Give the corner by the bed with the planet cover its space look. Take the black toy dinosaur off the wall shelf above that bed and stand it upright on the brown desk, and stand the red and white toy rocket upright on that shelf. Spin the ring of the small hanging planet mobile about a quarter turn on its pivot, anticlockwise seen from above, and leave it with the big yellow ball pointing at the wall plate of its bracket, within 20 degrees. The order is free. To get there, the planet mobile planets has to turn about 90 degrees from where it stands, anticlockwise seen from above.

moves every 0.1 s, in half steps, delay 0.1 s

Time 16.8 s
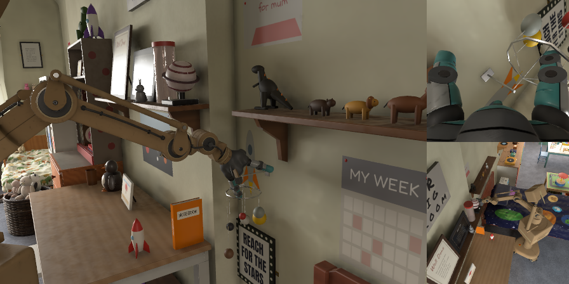C511 R529584522568562539430539560133t500420620i570540620m430540620e402513454

R488470497
R478458491
R467450482
R455450474
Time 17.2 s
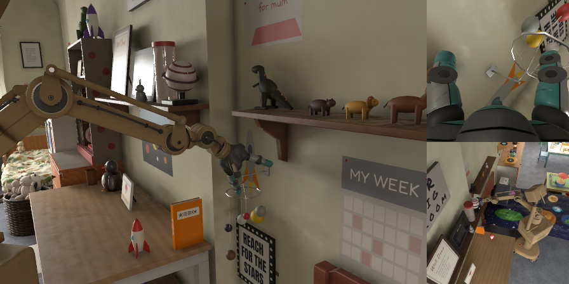C511 R527578521569562538431539560133t500420620i570540620m430540620e400509453

R444456467
R436464465
R443472469
R459482476
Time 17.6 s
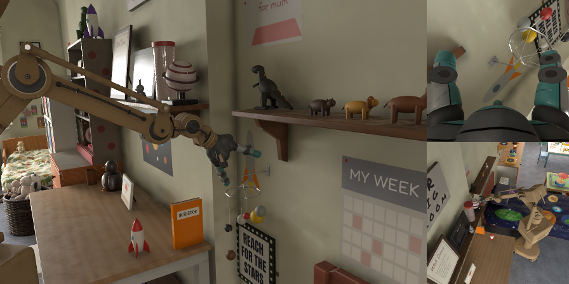C511 R516569514569561539431540561133t500420620i570540620m430540620e390497448

R479490487
hold
R498498500
hold
